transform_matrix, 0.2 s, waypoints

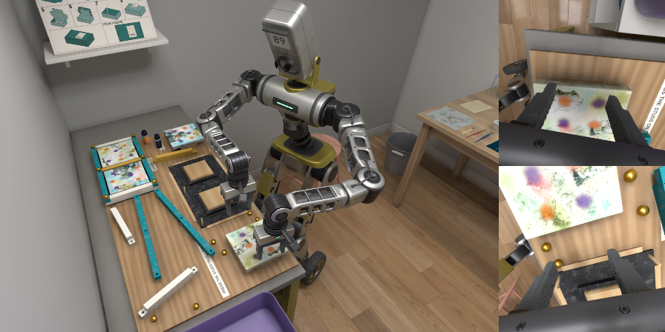R 462 81 109, -1 -1 -100, 92 -39 0, 66. L 523 272 95, 0 -6 -100, 88 -47 3, 66. Base. Camera 1021 634 944, -57 -52 -63, -66 75 -1
right matrix: 0.395 0.919 -0.006 0.462 0.919 -0.395 -0.007 0.081 -0.009 -0.003 -1.000 0.109; gripper: 0.066
left matrix: 0.468 0.884 0.001 0.523 0.882 -0.467 -0.065 0.272 -0.057 0.031 -0.998 0.095; gripper: 0.066
base: 0.000 0.000 0.000

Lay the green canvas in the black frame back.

right matrix: 0.346 0.938 0.000 0.465 0.938 -0.346 -0.001 0.102 -0.001 0.001 -1.000 0.089
left matrix: 0.345 0.938 0.003 0.531 0.938 -0.345 0.000 0.281 0.001 0.003 -1.000 0.089
base: 0.000 0.000 0.001
